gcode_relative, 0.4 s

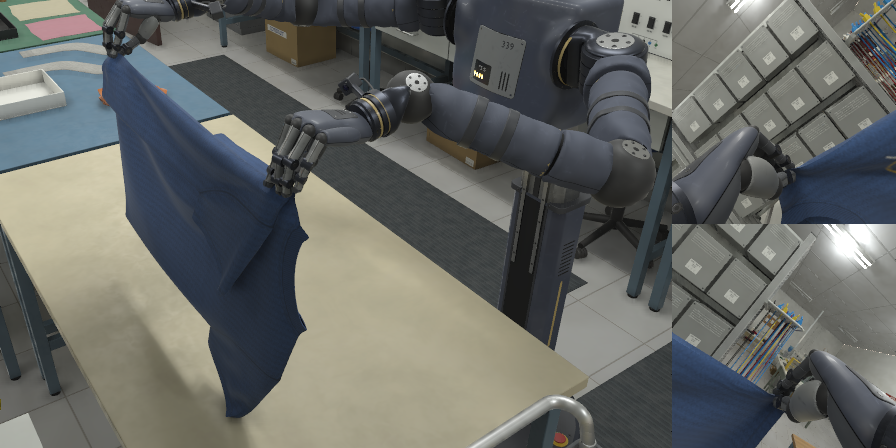R 741 -386 1306, 66 0 -75, 75 0 66, 0, tips 15 38 125, 22 50 126, 7 51 126, -12 47 121, -27 49 109. L 741 223 1306, 67 0 -75, -75 -1 -67, 0, tips 17 -39 124, 22 -53 126, 3 -46 124, -12 -47 122, -27 -49 109. Base. Camera 1155 973 1783, -47 -70 -54, -83 56 0

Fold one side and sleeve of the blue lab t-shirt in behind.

T1 G91 G1 X-43.2 Y0.3 Z-33.1 A0.1 B1.0 C-0.1 S0.0
T2 G91 G1 X-43.4 Y-0.1 Z-33.4 A0.2 B1.0 C0.0 S0.0
